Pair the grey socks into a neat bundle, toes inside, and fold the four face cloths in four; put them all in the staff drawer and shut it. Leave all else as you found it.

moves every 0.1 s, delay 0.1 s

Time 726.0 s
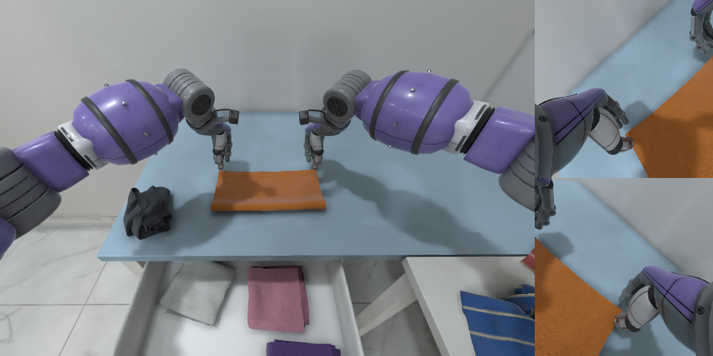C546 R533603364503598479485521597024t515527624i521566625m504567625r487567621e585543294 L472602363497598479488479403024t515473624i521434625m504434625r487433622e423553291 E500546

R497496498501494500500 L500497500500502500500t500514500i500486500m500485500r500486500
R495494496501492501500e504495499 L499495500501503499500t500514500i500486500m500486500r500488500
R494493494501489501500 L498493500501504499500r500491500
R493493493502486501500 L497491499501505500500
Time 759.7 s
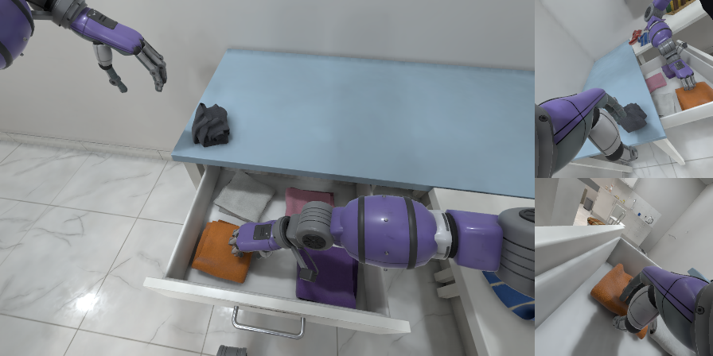C554 R492643294484599502402484513030t515524624i521569625m504570625r488570621e589571272 L433572361500600500401500487060t515491624i521416625m504416625r487415622e405539291 E509554

hold
hold
R500498500
R500496500
R501493500
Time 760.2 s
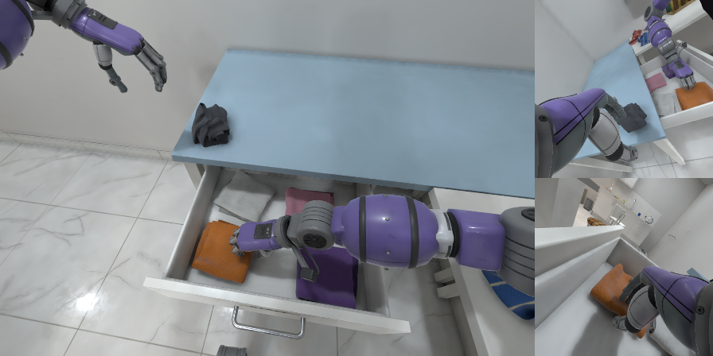C554 R492642294484599502402484513030t515524624i521569625m504570625r488570621e589571272 L433572361500600500401500487060t515491624i521416625m504416625r487415622e405539291 E509554

R501491499
R502489499
R502488500
R502489500
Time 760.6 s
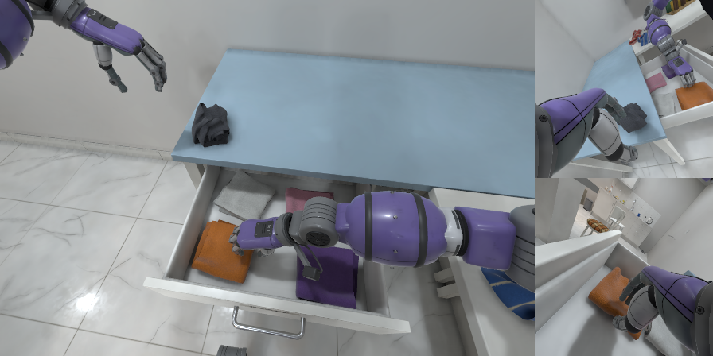C554 R493638293484599502402484513030t515524624i521569625m504570625r488570621e591569272 L433572361500600500401500487060t515491624i521416625m504416625r487415622e405539291 E509554

R501490500
R501493500
R501495500
hold
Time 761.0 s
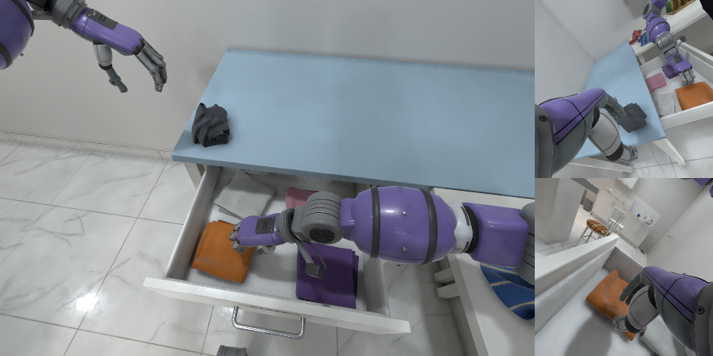C554 R494635293484599502402484513030t515524624i521569625m504570625r488570621e593567272 L433572361500600500401500487060t515491624i521416625m504416625r487415622e405539291 E509554

hold
hold
Lt500502500i500497500m500499500
Lt500512500i500485497m500492499r500496500
Lt500528496i500473493m500477496r500484497
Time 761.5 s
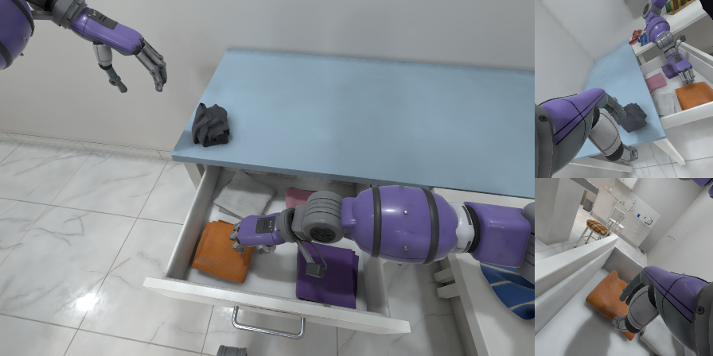C554 R494634293484599502402484513030t515524624i521569625m504570625r488570621e593567272 L433572361500600500401500487067t515494624i521411625m504414625r487415622e405539291 E509554

Lt500538486i500464486m500467490r500469492
Lt500532485i500469485m500464485r500467488
Lt499518487m500476487r500471486
Lt500507493m500487492
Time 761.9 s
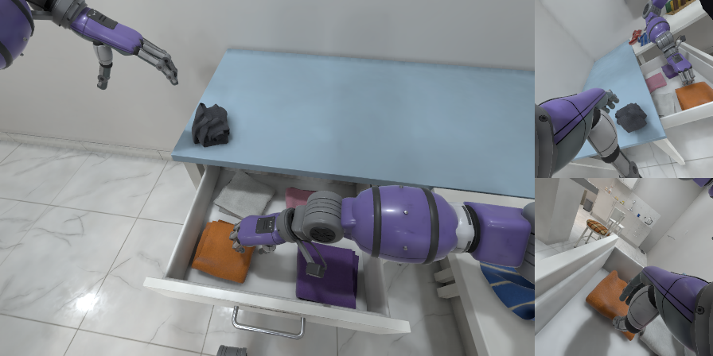C554 R494634293484599502402484513030t515524624i521569625m504570625r488570621e593567272 L433572361500600500401500487096t515533610i521372609m504374611r487378610e405539291 E509554

Lt500503496i500498498m500496497r500491494
hold
R501496500 L502500501t500494506i500508506m500506505r500506506
R503490500 L505500502t500488510i500512510m500512510r500512510
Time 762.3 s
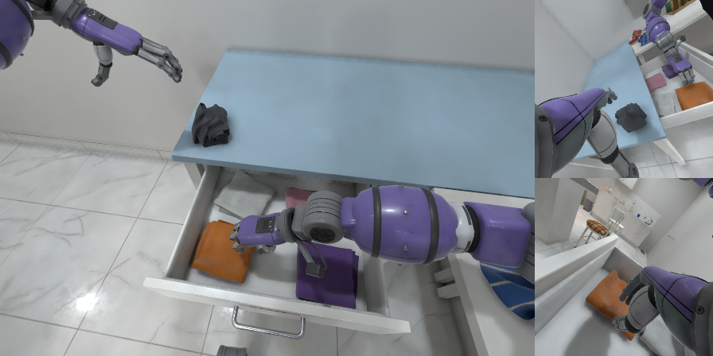C554 R494634293484599502402484513030t515524624i521569625m504570625r488570621e593567272 L434572361500600500401500487096t515535608i521372608m504371609r487370606e405539291 E509554

R506481501500501500500 L509501503t501492507i500503502m500502501r500506505
R509472501500502499500 L513502504500500499500t500502499i500501501m500501501r500502501
R513466502500502499500 L516502505t500501499i500503502m500504503r500503501
R516461502500502499500e518474499 L518503506500499499500m500504504
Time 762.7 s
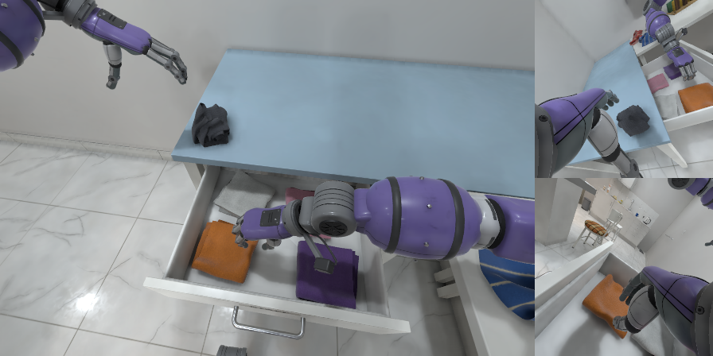C554 R498623294485599503402485515030t515524624i521569625m504570625r488570621e598561271 L439573363501600500401501487096t515530613i521378614m504377614r487378612e407540293 E509554

R519460502 L519503507501499499500t500497502m500505504r500503502
R521463503499502500500 L518504506501500498500t500497502m500502501
R523467503499504500500 L516504505t500497501i500503501
R524471503500506500500 L514504505500500499500t500488505i500508504m500505501
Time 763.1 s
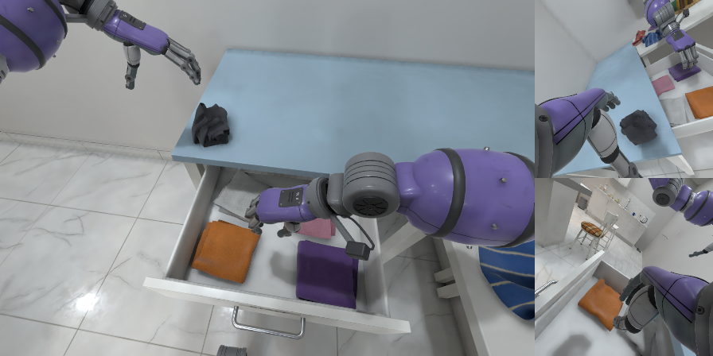C554 R507606295486599503403485519030t515524624i521569625m504570625r488570621e607550268 L446574366503600500401503487096t515525616i521383617m504382618r487381614e411541295 E509554

R527473503500507500500 L513505504500500499500t500499500i500499500m500501500
R529474504500508500500 L512506504t500495502i500502501m500502501
R531474504500509500500 L512506504501500499500t500505498i500496498m500497500
R534474505500510501500 L512507504m500498500
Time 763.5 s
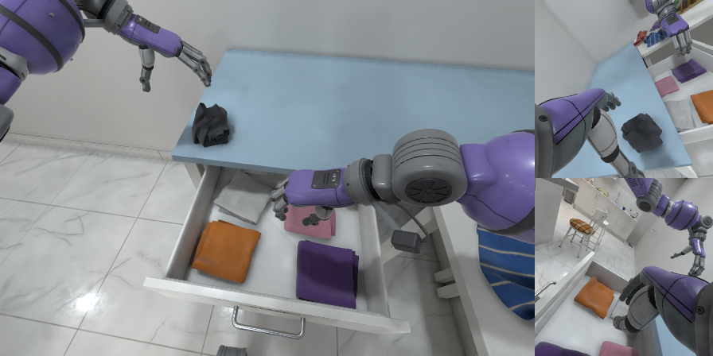C554 R519595297486599506406485530030t515524624i521569625m504570625r488570621e616543258 L452577368505600501401505487096t515520618i521385618m504383619r487381614e414543297 E509554

R536476505500509501500 L511507503500500499500
R538477505500509500500e517481467 L511508503
R539480505499509500500e515483466 L509508503500500499500
R540481506500509501500e512486465 L508509503500500498500
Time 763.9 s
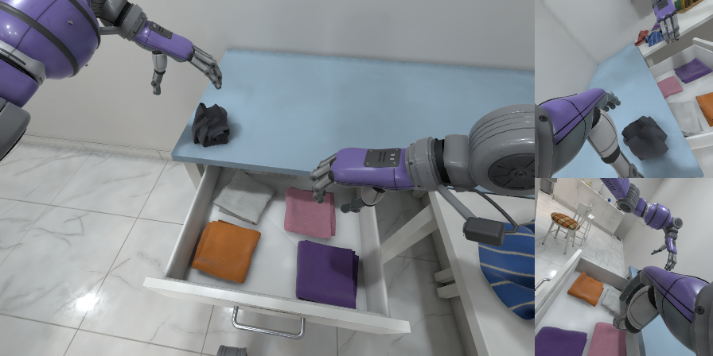C554 R536585299486599507411484543030t515524624i521569625m504570625r488570621e624535243 L456580369506600500401506487096t515524616i521383617m504382618r487381614e417544298 E509554

R544482507500510501500 L508510503
R546484507500510500500 L508510502
R545488506500509500500 L506509502501499499500
R541491506500507500500 L504509501
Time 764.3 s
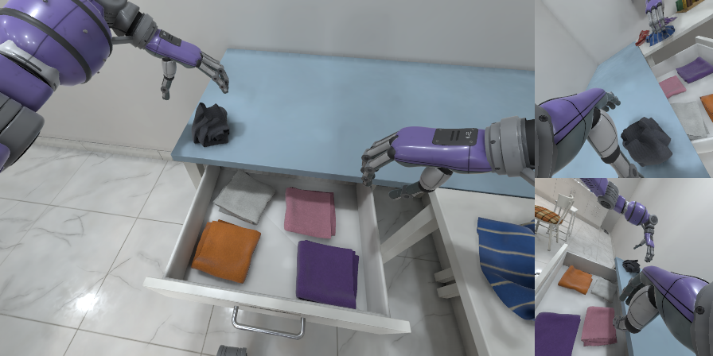C554 R555577302486598510419483555030t515524624i521569625m504570625r488570621e628531228 L460584370508600501401508487096t515524616i521383617m504382618r487381614e418547299 E509554

R534494505500506500500 L502508501500500499500
R526496504500505500500 L502506501
R516498502
R507499501500501500500 L500501500
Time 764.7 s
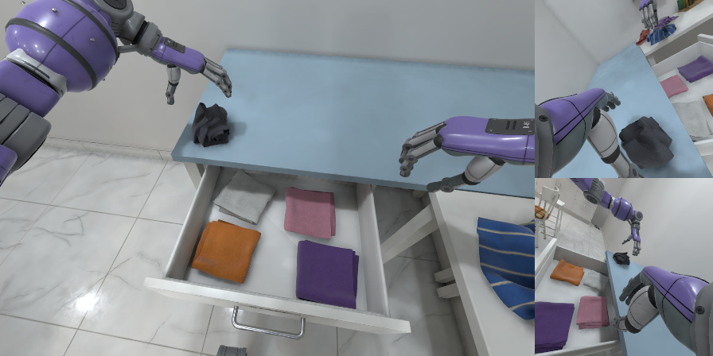C554 R566576304486598511423482561030t515524624i521569625m504570625r488570621e628530221 L461587370509600501401509487096t515524616i521383617m504382618r487381614e419548299 E509554

hold
hold
hold
L501503499
L501506499
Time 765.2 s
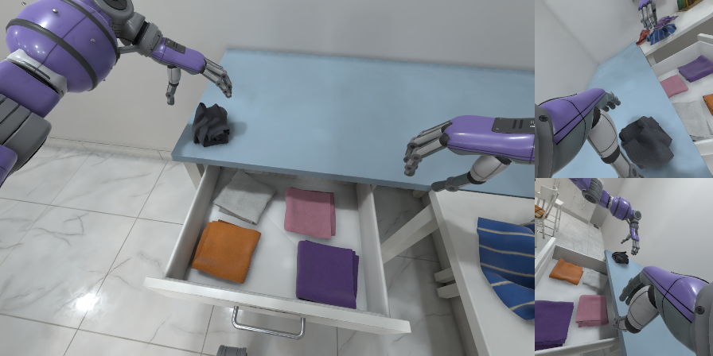C554 R567575304486598511423482561030t515524624i521569625m504570625r488570621e629530221 L461587370509600501401509487096t515524616i521383617m504382618r487381614e419548299 E509554

L502510498
L503513498
L503516498e499505497
L503518497e498505497
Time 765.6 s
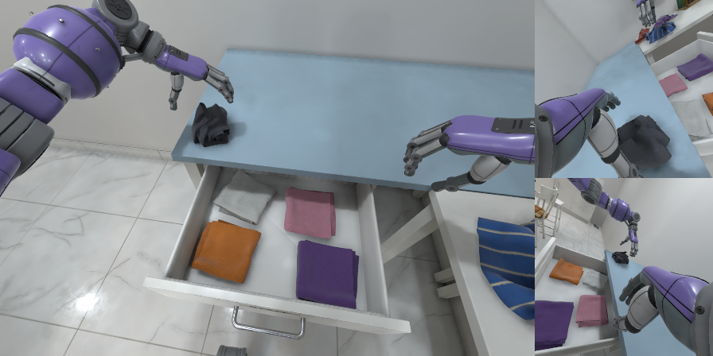C554 R567575304486598511423482561030t515524624i521569625m504570625r488570621e629530221 L462592370508600501401509487096t515524616i521383617m504382618r487381614e419551298 E509554

L502519498
L502520499
L502519500
L501519500
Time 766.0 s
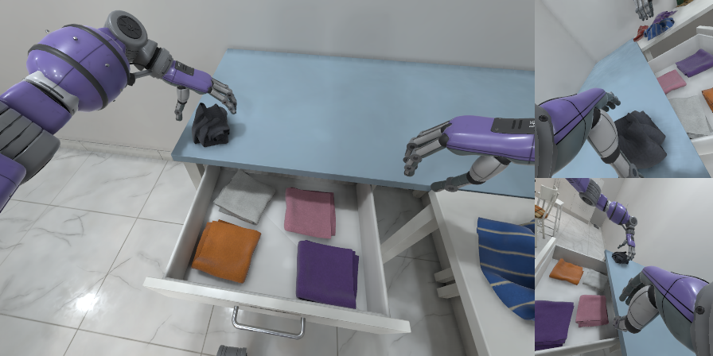C554 R567576304486598511423482561030t515524624i521569625m504570625r488570621e629530221 L463600369509600501401509487096t515524616i521383617m504382618r487381614e420554297 E509554

L501517500
L501515500
L501511500
L501507500
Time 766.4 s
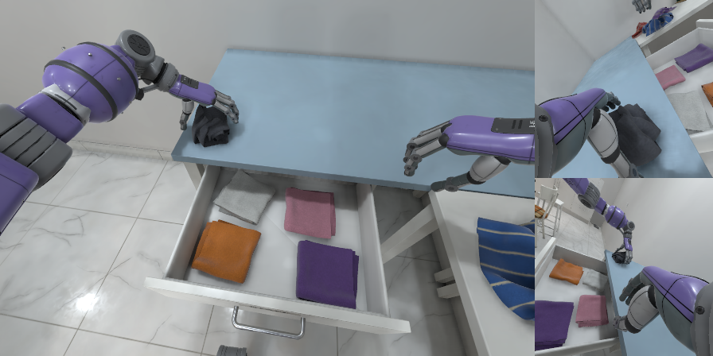C554 R567576304486598511423482561030t515524624i521569625m504570625r488570621e629530221 L463607369509600501401509487096t515524616i521383617m504382618r487381614e422556297 E509554

L500504500
hold
hold
hold
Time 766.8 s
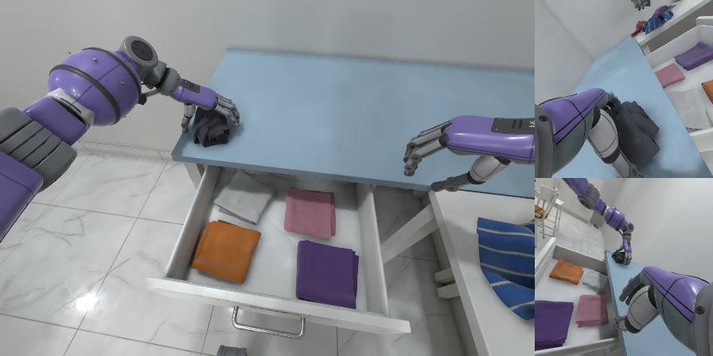C554 R567576304486598511423482561030t515524624i521569625m504570625r488570621e629530221 L463609369508600501401509487096t515524616i521383617m504382618r487381614e422557297 E509554

Lt500494504i500505504m500506504r500505504
Lt500489507i500511507m500512507r500510507
Lt500489506i500513507m500513506r500512507
Lt500492504i500515505m500513503r500513504
Lt500490503i500513502m500512501r500513501
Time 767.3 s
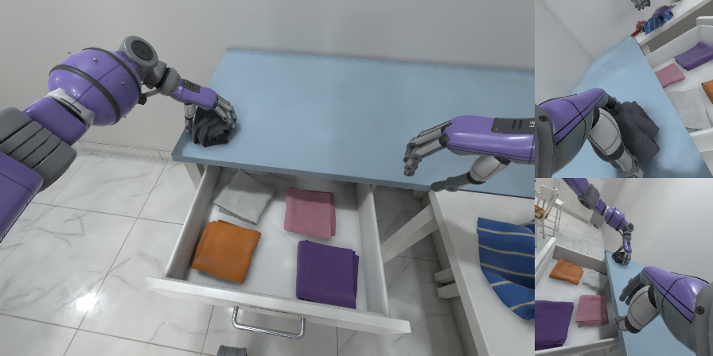C554 R567576304486598511423482561030t515524624i521569625m504570625r488570621e629530221 L463609369508600501401508487096t515513623i521396625m504396625r487394621e422557297 E509554

Lt500488502i500509501m500512500r500512500
Lt501487501i500510500m500512500r500512500
Lt501490500i500512500m500512500r500513500
Lt500500499i500511499m500512500r500512500
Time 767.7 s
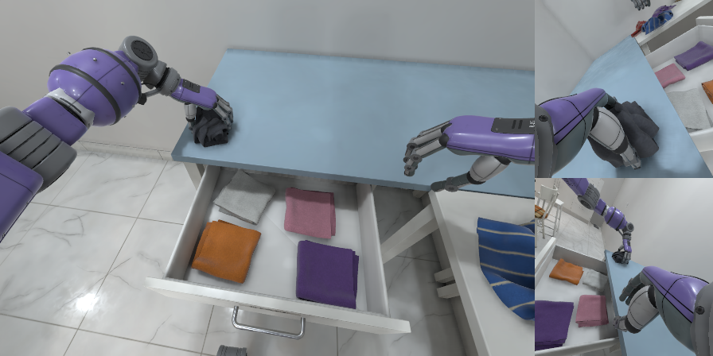C554 R567576304486598511423482561030t515524624i521569625m504570625r488570621e629530221 L463609369508600501401508487073t515499625i521411626m504411625r487410621e422557297 E509554

Lt500498500i500511500m500512500r500512500
Lt500493500i500505500m500505500r500505500
Lt500488500i500505500m500504500r500505500
Lt500489500i500503500
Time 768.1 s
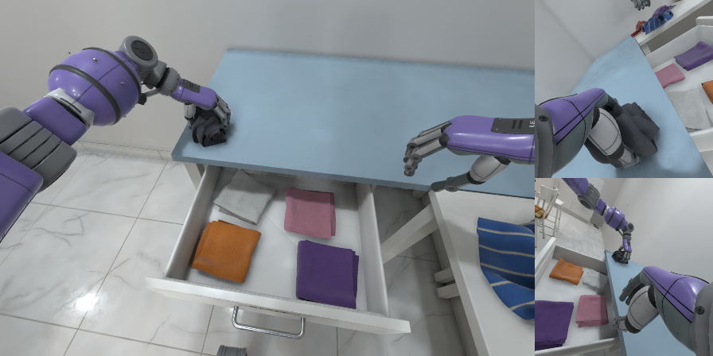C554 R567576304486598511423482561030t515524624i521569625m504570625r488570621e629530221 L463609369508600501401508487057t515493625i521420625m504421625r487420621e422557297 E509554

Lt500495500i501500500m500501500
Lt500489499i500508499m500505499r500507500
Lt501478496i500515497m500509498r500507500
Lt502473495i499519497m500511498r500507500
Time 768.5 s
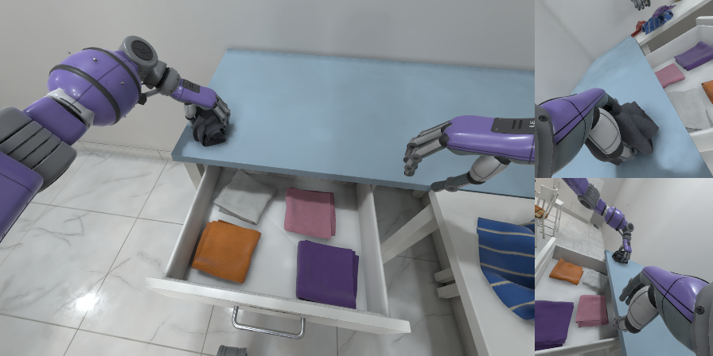C554 R567576304486598511423482561030t515524624i521569625m504570625r488570621e629530221 L463609369508600501401508487037t515479624i521429624m504427624r487427622e422557297 E509554

Lt501483496m500509499r500507500
Lt500496499i500506500m500507500r500508500
Lt500501501r500508500
Lt500502501i500503500r500507500
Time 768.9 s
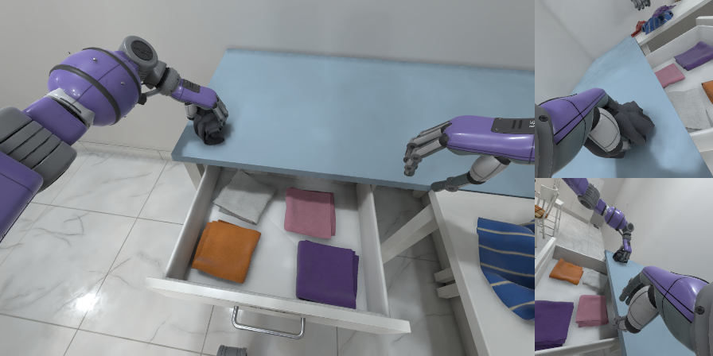C554 R567576304486598511423482561030t515524624i521569625m504570625r488570621e629530221 L463609369508600501401509487020t516471622i521436624m504436624r487436622e422557297 E509554

Lt500502501m500502501r500505500
Lt500501501i500502501r500504500
Lt500501501
Lm500501500r500503500
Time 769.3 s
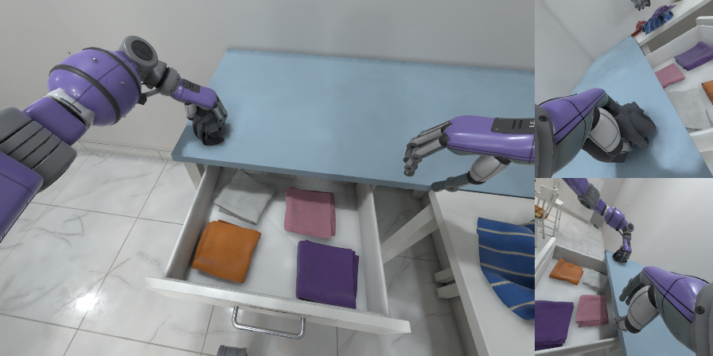C554 R567576304486598511423482561030t515524624i521569625m504570625r488570621e629530221 L463609369508600501401509487024t516476624i521437625m504437625r487441622e422557297 E509554

Lt500498500i500503500m500502500r500504499
hold
Lm500502500
Lm500502500r500502500
hold
Lr501502500
hold
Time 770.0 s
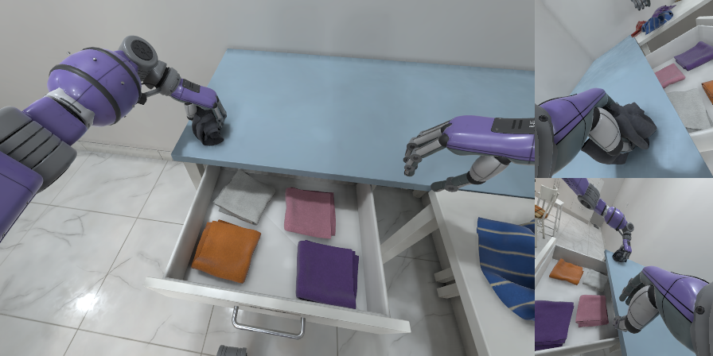C554 R567576304486598511423482561030t515524624i521569625m504570625r488570621e629530221 L463608369508600501401508487023t516477625i521438626m504440625r488444622e422557297 E509554

Lm500501500
hold
Li500502500
Lr500502499
Lm500501500
Lt499497500
Li500503499r500502500
Lt499496499
Li500503499m500502499r500503500
hold
Lm500502500
Lt500496500
Lr500501499
L500499500
L500497500
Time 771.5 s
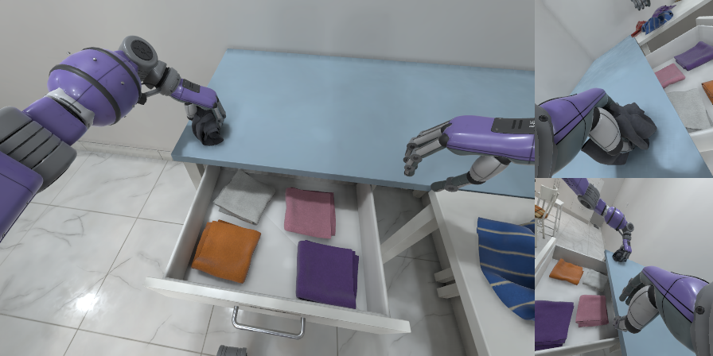C554 R567576304486598511423482561030t515524624i521569625m504570625r488570621e629530221 L463608369508600501401508487021t515477625i521439626m504442626r487446622e422557297 E509554

L500494500
L501491499r500502500
L501488498t500495499
L501486498
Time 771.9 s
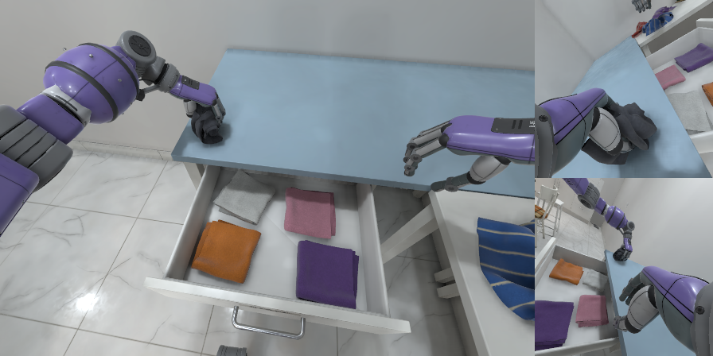C554 R567576304486598511423482561030t515524624i521569625m504570625r488570621e629530221 L463605368508600501401508487021t515476625i521439626m504442626r487446622e420556297 E509554

L501485498
L501484498501500499500i500503500
L501484499
L501487499
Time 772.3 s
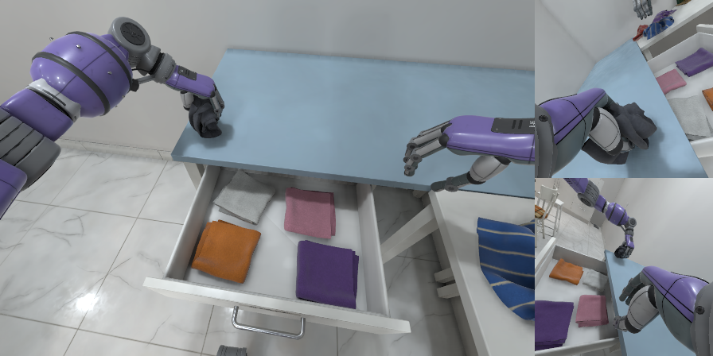C554 R567576304486598511423482561030t515524624i521569625m504570625r488570621e629530221 L464598368509600502401509487020t516476625i521439626m504442626r487447622e418554296 E509554

L501489498m500502499
L500492498i500503499
L500495499
L500498500
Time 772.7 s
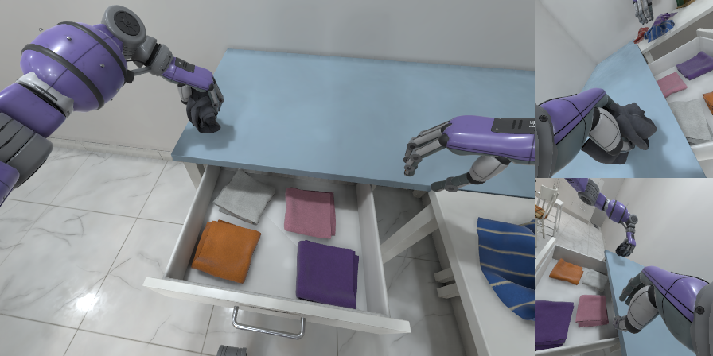C554 R567576304486598511423482561030t515524624i521569625m504570625r488570621e629530221 L464595367509600502401509487020t516476625i521440626m504442626r487447622e417553296 E509554

hold
hold
L502500496500501501500
L504500491500501502500
L507500485499501503500e489498493
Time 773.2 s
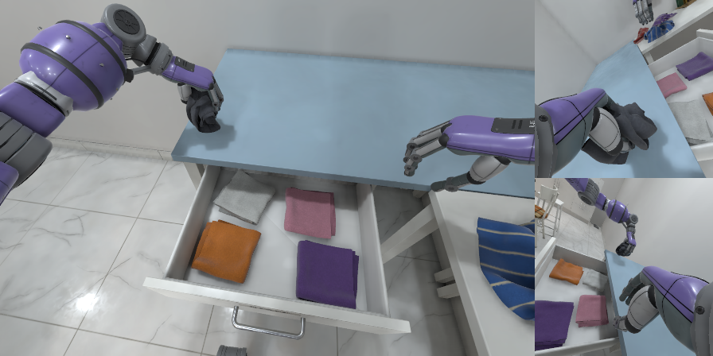C554 R567576304486598511423482561030t515524624i521569625m504570625r488570621e629530221 L465594366508600502401508487020t516476625i521440626m504442626r487447622e416553295 E509554

L509500480499501504500
L511499475500502505500
L512500472499503506500
L513500472499502506500
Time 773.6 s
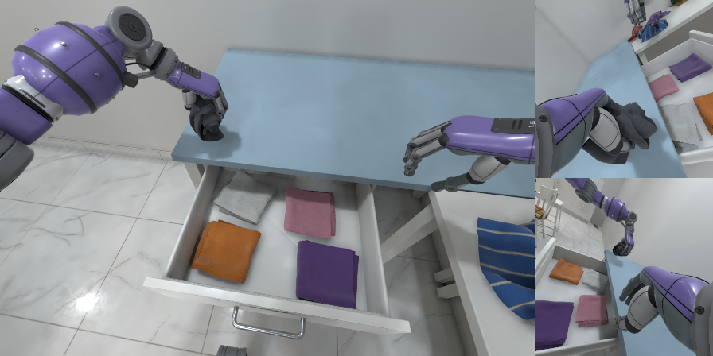C554 R567576304486598511423482561030t515524624i521569625m504570625r488570621e629530221 L469594357501600501401501490020t516476625i521440626m504442625r487447622e410553292 E509554

L513500473499502506500
L513500472499502506500
L513500472499502506500
L514500473499502506500
